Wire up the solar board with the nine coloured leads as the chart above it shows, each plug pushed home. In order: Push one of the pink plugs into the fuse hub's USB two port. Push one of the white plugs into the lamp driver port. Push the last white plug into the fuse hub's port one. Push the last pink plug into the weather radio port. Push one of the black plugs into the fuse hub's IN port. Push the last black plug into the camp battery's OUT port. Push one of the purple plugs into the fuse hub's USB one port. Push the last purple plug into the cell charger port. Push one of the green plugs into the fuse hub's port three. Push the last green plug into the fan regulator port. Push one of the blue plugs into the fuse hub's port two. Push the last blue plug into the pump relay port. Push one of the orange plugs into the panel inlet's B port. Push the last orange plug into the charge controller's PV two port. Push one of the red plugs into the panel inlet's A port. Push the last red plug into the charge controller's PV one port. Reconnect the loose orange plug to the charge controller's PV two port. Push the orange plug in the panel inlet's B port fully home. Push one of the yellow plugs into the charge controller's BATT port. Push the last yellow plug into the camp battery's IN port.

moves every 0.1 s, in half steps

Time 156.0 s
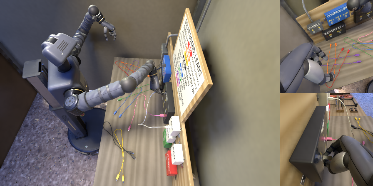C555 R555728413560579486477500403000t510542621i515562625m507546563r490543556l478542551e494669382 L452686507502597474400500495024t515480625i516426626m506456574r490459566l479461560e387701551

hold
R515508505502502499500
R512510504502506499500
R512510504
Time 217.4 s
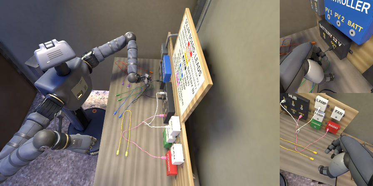C555 R448686308503596526599500490024t515520625i515574625m506543574r490540566l478539559e360683271 L532741441553584488479500402025t515481625i515426626m506457574r490460566l479461559e491674494

L444504484500446514500e528488429
L437504484501438516500e524468423
L435502485499436517500e515464428
L436502487496434517500e507468445
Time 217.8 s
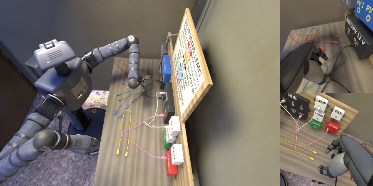C555 R448686308503596526599500490024t515520625i515574625m506543574r490540566l478539559e360683271 L519742438544589509521499402025t515481625i515426626m506457574r490460566l479461559e496669479

L440504489494434516500e504480462
L442504492493434514500e504500483
L447504496493434512500
L453504497492432510500
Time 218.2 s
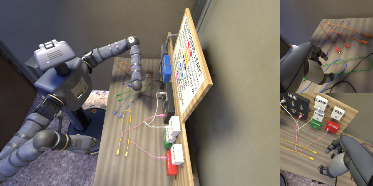C555 R448687308503596526599500490024t515520625i515574625m506543574r490540566l478539559e360683271 L506742437528593523564500423025t515481625i515426626m506457574r490460566l479461559e497668475

L457502500493432507500
L462502503493432504500
L467502507494434502500
L470502510497434502500
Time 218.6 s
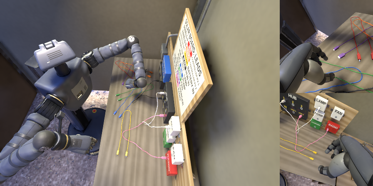C555 R448686308503596526599500490024t515520625i515574625m506543574r490540566l478539559e360683271 L497743437512595528593499463025t515481625i515426626m506457574r490460566l479461559e496671482

L476502511498434501500
L483502514498432501500
L487500516500434500500
L490500521503434501500
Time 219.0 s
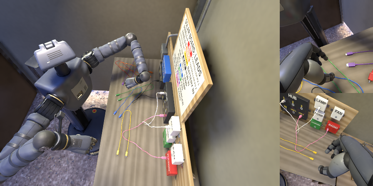C555 R448686308503596526599500490024t515520625i515574625m506543574r490540566l478539559e360683271 L492743440497595530599499512025t515481625i515426626m506457574r490460566l479461559e491674493

L495502522506434501500
L501502523507434503500
L506502527508434505500e460532564
L511500531509436506500
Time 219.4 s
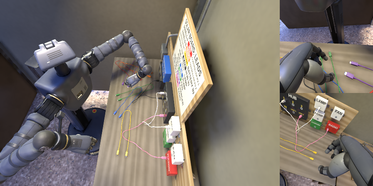C555 R448686308503596526599500490024t515520625i515574625m506543574r490540566l478539559e360683271 L492743445480594529581499558025t515481625i515426626m506457574r490460566l479461559e484679507

L517502534508436509500
L524502537509436511500e460532548
L526502540510436515500
L528502544508438516500
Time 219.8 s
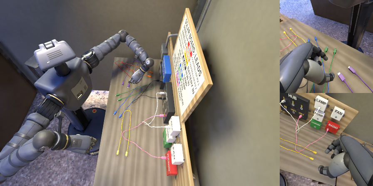C555 R448686308503596526599500490024t515520625i515574625m506543574r490540566l478539559e360683271 L495744453460589521545500589025t515481625i515426626m506457574r490460566l479461559e475685517

L530502542506438517500
L527504542504436517500
L523506542503436515500
L515506541502436513500
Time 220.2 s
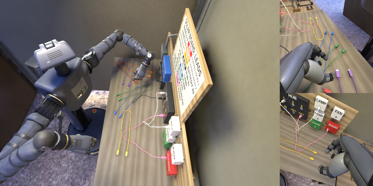C555 R448687308503596526599500490024t515520625i515574625m506543574r490540566l478539559e360683271 L500744460445584503505500600025t515481625i515426626m506457574r490460566l479461559e465690525

L509506539498436511500
L502508537497436509500
L497510533498436508500
L491512530497434507500e392546532
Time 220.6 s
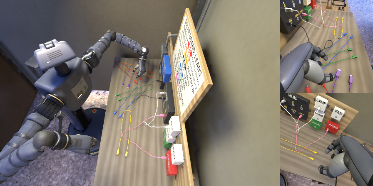C555 R448686308503596526599500490024t515520625i515574625m506543574r490540566l478539559e360683271 L502746468444578471453499588025t515481625i515426626m506457574r490460566l479461559e447697533

L485512529497434502500
L480514525497434502500
L476516522498434501500e382508510
L473516520498434501500e386474505
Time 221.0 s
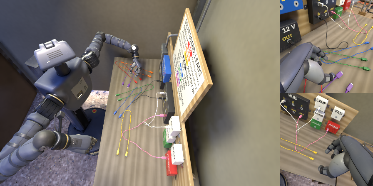C555 R448686308503596526599500490024t515520625i515574625m506543574r490540566l478539559e360683271 L499748472460576448420499560025t515481625i515426626m506457574r490460566l479461559e422704537

L472518519498438501500e400444501
L472536509500450500500e436442497
L475556495500468500500e473458499
L484562487500492500500e513482501
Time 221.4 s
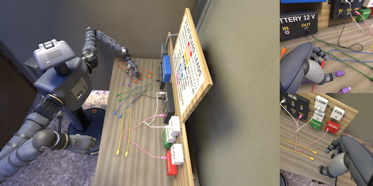C555 R448686308503596526599500490024t515520625i515574625m506543574r490540566l478539559e360683271 L493756474485576436402499522025t515481625i515426626m506457574r490460566l479461559e408693537

L492552484500512500500e537500505
L498530489e531504504
L499510496500506500500
hold
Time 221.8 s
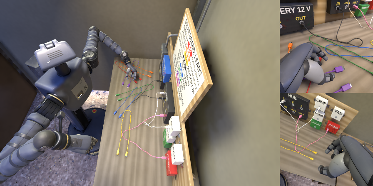C555 R448686308503596526599500490024t515520625i515574625m506543574r490540566l478539559e360683271 L492764472482575437404499527025t515481625i515426626m506457574r490460566l479461559e413693538

hold
hold
hold
L496512483t500494500i500505500
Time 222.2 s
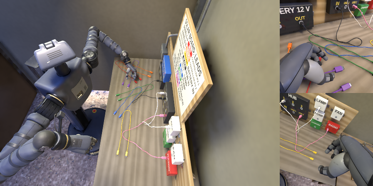C555 R448686308503596526599500490024t515520625i515574625m506543574r490540566l478539559e360683271 L492764472481575437404499527025t515481625i515426626m506457574r490460566l479461559e413693538

L489524464e529488500
L486532457t500497499i500502499e542484502
L488536460t500492498i500507498m500500499r500500499e548488500
L491536472t500499500i500502500m500500501r500500501e536500500
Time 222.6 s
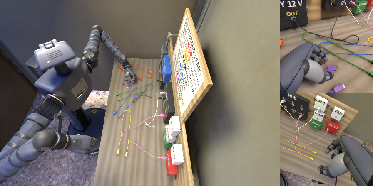C555 R448686308503596526599500490024t515520625i515574625m506543574r490540566l478539559e359683271 L490770463481575437404499528015t515474624i515431625m506457574r490460566l479461559e421691538

L496532486m500500501e526508500
L499518496e510508501
Lt499501500e504500499
hold
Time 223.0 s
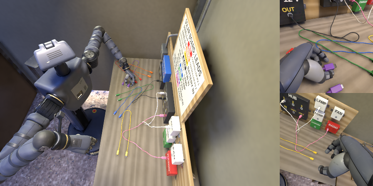C555 R448686308503596526599500490024t515520625i515574625m506543574r490540566l478539559e360683271 L489774462481575437404499527014t517474625i516433625m506457574r490460567l479461559e424692538

Lt498501500i499499501
Lt498496500i499502500
L497506499t498495500i499504500
L497508499i499505500
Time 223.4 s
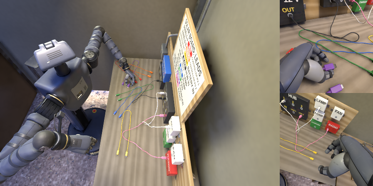C555 R448686308503596526599500490024t515520625i515574625m506543574r490540566l478539559e360683271 L489773462482575437404500527012t516472625i516433625m506457574r490460567l479461559e424692538

Lt499494500
Lt499495500i500506500
Lt499495500i500507500
Lt499494499i501508499
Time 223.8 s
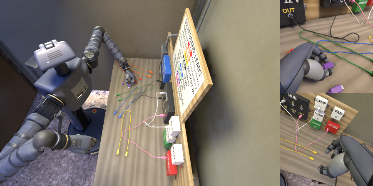C555 R448686308503596526599500490024t515520625i515574625m506543574r490540566l478539559e360683271 L490773462482575437404500527006t516467625i516436627m506457574r490460567l479461559e424692538

Lt499498499i500505499r500500499
Lt500487495i502516494m500500498r500500498l500500499
Lt502476490i504528488m500500497r500500497l501500497
Lt503468485i506534483m500500497r500500497
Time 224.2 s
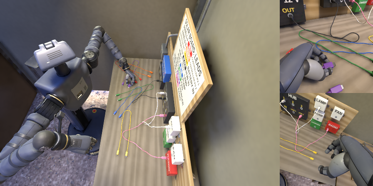C555 R448687308503596526599500490024t515520625i515574625m506543574r490540566l478539559e360683271 L490774462482575437404500527003t516465624i517438626m506457573r490460565l479461558e424692538

Li505533484m500500497r500500497l501499497
Lm500500497r500500497
Lm500500497r500500497l500499498
L498496504501496502500m500500497r500500497l500500498
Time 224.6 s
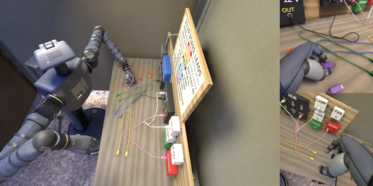C555 R448686308503596526599500490024t515520625i515574625m506543574r490540566l478539559e360683271 L490774461482575437404500527002t516464624i516438626m506456569r490460561l479460555e424692538

L497470507501488502500
L501440504503486498500t503472488i505531486m500500497r500499497l500499498
L498422497507498493500t502480492i503523491m500500497l500499498e492420491
L496430479511520491500m500500497r500499498l500499498e512428490
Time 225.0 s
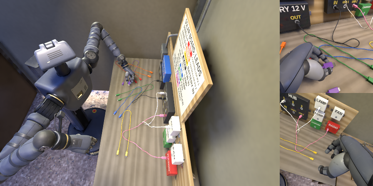C555 R448686308503596526599500490024t515520625i515574625m506543574r490540566l478539559e360683271 L489763462487578438402501522003t516465624i515438626m506456565r490459558l478459552e421681537

L494460461513544487500t503476490i505526489m500499497r500499499l500499499e539462491
L494482451513558484500t504473489i506529488l500499499e553492497
L493490449512560482500t503474489i505528488r499499499e554512498
L491490449510560482500t502482494i504520493m500499499e551524498
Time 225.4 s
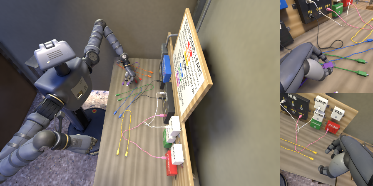C555 R448686308503596526599500490024t515520625i515574625m506543574r490540566l478539559e359683271 L488757453476585454418507556003t516465624i515438626m506455563r490458557l478458551e431677536

L489490450508560483500t502486495i503516494r500499499e553532497
L491490453508560483500i501517494r500499499e555540493
L495492456507560481500
L496494457507562481500
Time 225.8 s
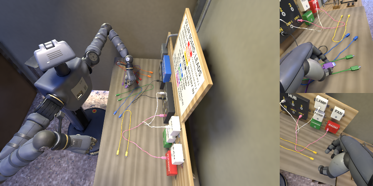C555 R448687308503596526599500489024t515520625i515574625m506543574r490540566l478539559e360683271 L485756444471591471452512587004t517466624i515439626m506454562r490457556l478458551e442685535

L498492461507560481500
L499494462507560481500
L501496466507560481500
L504498469507560481500
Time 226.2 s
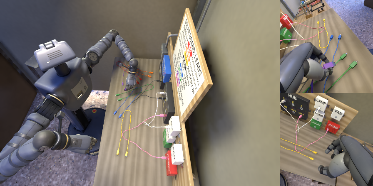C555 R448686308503596526599500489024t515520625i515574625m506543574r490540566l478539559e360683271 L485755437475596489496510599004t517466624i515439626m506454562r490457556l478458551e456696530

L504498473506560480500
L505498475506560480500t500484495i503516495m500500501
L507498474506562480500e562532455
L510500475504562481500
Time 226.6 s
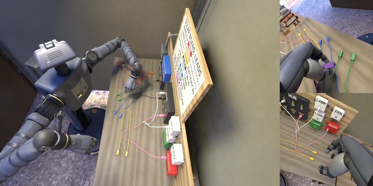C555 R448686308503596526599500490024t515520625i515574625m506543574r490540566l478539559e360683271 L487754432488599502541503591004t517466624i516438626m506455562r490457556l478458551e470705521

L514500477504562481500
L516500477504564483500
L519498478506564487500
L524500478507564486500e555510431
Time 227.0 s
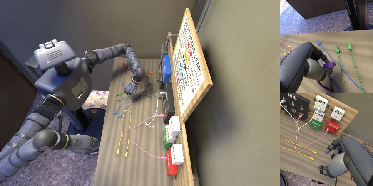C555 R448686308503596526599500490024t515520625i515574625m506543574r490540566l478539559e360683271 L491754427503600507578494562004t517466624i516438626m506454563r490457556l478458551e482710508

L525500476507564486500t500483494i502519493e553500427
L528500477510562486500t500480493i503522492e547500429
L531502478512562485500t501477491i504525490e543496427
L532502477512562485500t502474489i505527488
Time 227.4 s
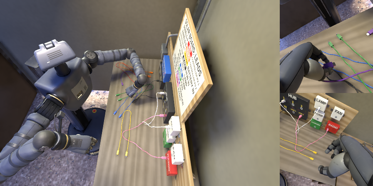C555 R448686308503596526599500489024t515520625i515574625m506543574r490540566l478539559e360683271 L498755422517598509596481519004t516465624i519439626m506454563r490457556l478458551e492710493

L532500477512560485500t503471487i502530485e535476432
L534498475513558487500t508469486i498532483e533448438
L536496474514558489500t511472488i503529486e531432437
L536494472515558490500t511469485i505531484e526428433
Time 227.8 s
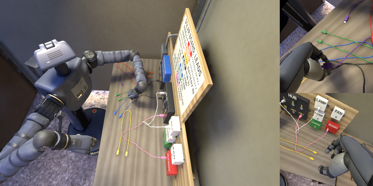C555 R448687308503596526599500489024t515520625i515574625m506543574r490540566l478539559e360683271 L506754417530595507593473474004t513466624i516439626m506454563r490457556l478458551e499701479

Re500498500 L536492467516558492500t509470486i505529486e519428426
L536488464519556492500t505469486e514428422
L535488463522554490500t502468485i506531485e506422410
L534488461525552491500e497422404
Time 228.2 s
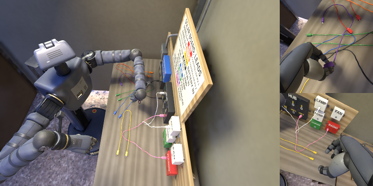C555 R448686308503596526599500490024t515520625i515574625m506543574r490540566l478539559e359683271 L514752409539592506572475435003t520465624i515439626m506454563r490457556l478458551e502685462

L533484459528552489500t500469485e491440406
L532482458530552488500e490472416
L530484459531550485500
L537486462528550481500
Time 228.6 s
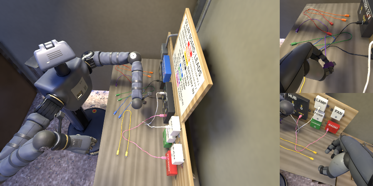C555 R448687308503596526599500490024t515520625i515574625m506543574r490540566l478539559e360683271 L522749401549586509540487409003t519465624i515439626m506454563r490457556l478458551e500677443

L550488460525550479500
L565496465520542480500t499472488i505529487
L580506476513530487500t500469486i507532485
L583514489506516491500i506532484
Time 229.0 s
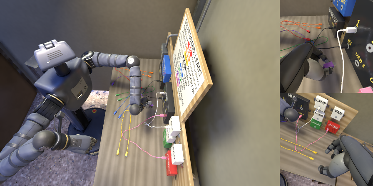C555 R448686308503596526599500490024t515520625i515574625m506543574r490540566l478539559e360683271 L533747394562579506511499401003t518465624i516439626m506454563r490457556l478458551e498676434

L572514496
L548512500499502498500
L520506501
Lt502471487i506530485
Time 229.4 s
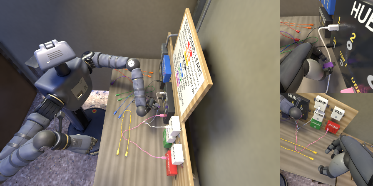C555 R448686308503596526599500490024t515520625i515574625m506543574r490540566l478539559e360683271 L547750393563577504506500400003t517465624i515439626m506454563r490457556l478458551e498679432

Lt500479492i504523491m500500499r500499500
Lt500486495i503516494
Lt500485495
Lt501484495i503517494
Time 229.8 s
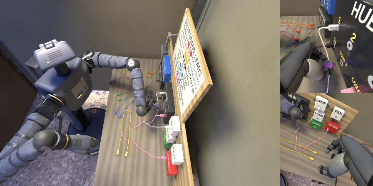C555 R448686308503596526599500490024t515520625i515574625m506543574r490540566l478539559e360683271 L547750393564577504506500400005t516466624i516439626m506454562r490457556l478458551e498679432

Lm500500501
hold
hold
hold
hold
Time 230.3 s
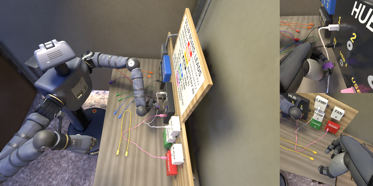C555 R448686308503596526599500490024t515520625i515574625m506543574r490540566l478539559e360683271 L547750393564577504506500400005t515466625i516439626m506454563r490457556l478458551e498679432

hold
hold
hold
L516490499500500507500
L529482498499498513500t502482494i503518494
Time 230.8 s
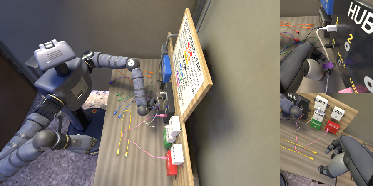C555 R448686308503596526599500490024t515520625i515574625m506543574r490540566l478539559e360683271 L548749393562578504506500400005t515466625i516439626m506454563r490457556l478458551e498679432

L525486498
L512496500499500503500
L507500500
L507500500
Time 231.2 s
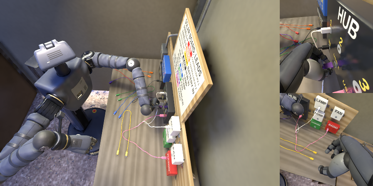C555 R448686308503596526599500490024t515520625i515574625m506543574r490540566l478539559e360683271 L551747393559581504507500400004t514466624i516439626m506454563r490457556l478458551e498679432

L507502500t502481493i502520492
L509504499500498500500t503477492i503524491
Lt504474490i505527489
Lt505471488i506530487
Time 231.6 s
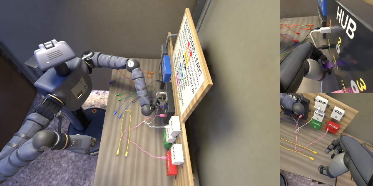C555 R448686308503596526599500490024t515520625i515574625m506543574r490540566l478539559e360683271 L552748392559581505508500400004t513465624i515439626m507454563r490457556l478458551e498680431

L506502501t506469486i507533484
Lt506466483i507536481
hold
L507504500500498500500
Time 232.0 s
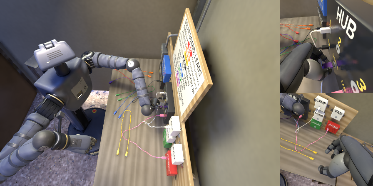C555 R448686308503596526599500490024t515520625i515574625m506543574r490540566l478539559e360683271 L552747392559581505508500400003t513464624i516438626m507454563r490457556l478458551e498680431

L511504498t506467484
L512506497500496500500
L512506497
L512506497
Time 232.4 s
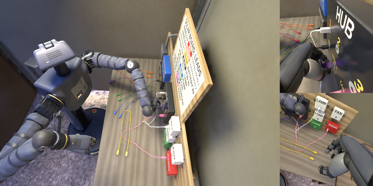C555 R447686308503596526599500490024t515520625i515574625m506543574r490540566l478539559e360683271 L552748392558581506511500401002t512463623i516438626m507454563r490457556l478458551e498681430

hold
hold
Lt509469485
hold
L514506496499498498500
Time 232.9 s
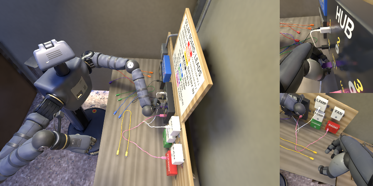C555 R447686308503596526599500490024t515520625i515574625m506543574r490540566l478539559e360683271 L552748392558581506511500401002t512463623i516438626m507454563r490457556l478458551e498681430

L516508495499496498500
L519508492500494500500
L521508491500494500500
L523508492497494499500t508469485
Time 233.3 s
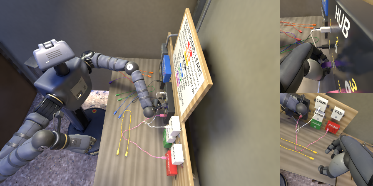C555 R447686308503596526599500490024t515520625i515574625m506543574r490540566l478539559e360683271 L553748392558581509516500401001t511461623i515436626m506454563r490457556l478458551e497683427

L523506492497496499500
L523504495499498498500
L523504495499498498500
L521506496500498500500
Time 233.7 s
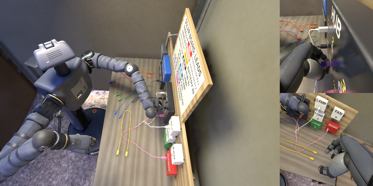C555 R447686308503596526599500490024t515520625i515574625m506543574r490540566l478539559e360683271 L555748391558581511519500402000t508458621i516434627m506454563r490457556l478458551e497684425

L517504496
hold
hold
L511506498
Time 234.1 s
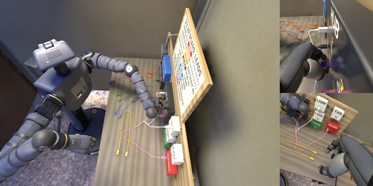C555 R447686308503596526599500490024t515520625i515574625m506543574r490540566l478539559e360683271 L555747391557581512520500402000t508458621i515433627m506454563r490457556l478458551e496685424

L504506499
L501506502
L498504501
hold
